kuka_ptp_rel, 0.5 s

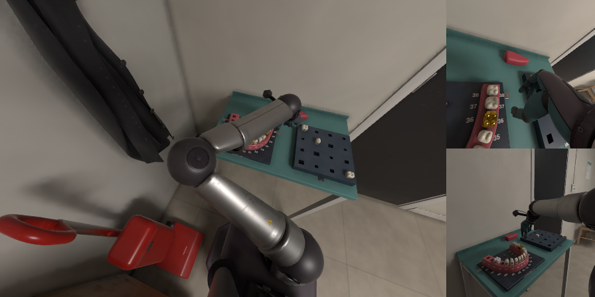R joints -77 57 -93 109 63 44 1, 545 81 900, 8 8 -99, 84 -54 2, 22, tips 15 21 124, 15 72 125, 7 43 74, -10 40 66, -21 39 60. Torso joints 544. Base. Camera 8 180 1417, 52 19 -83, 34 -94 0

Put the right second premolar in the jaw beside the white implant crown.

PTP_REL {A1 32.58, A2 -15.57, A3 18.86, A4 -4.68, A5 8.01, A6 1.84, A7 -49.79}
GRIP(20.9)
SET_thumb({thumb_x 0.1, thumb_y 1.3, thumb_z 0.0})
SET_index({index_x 0.0, index_y -0.2, index_z 0.8})
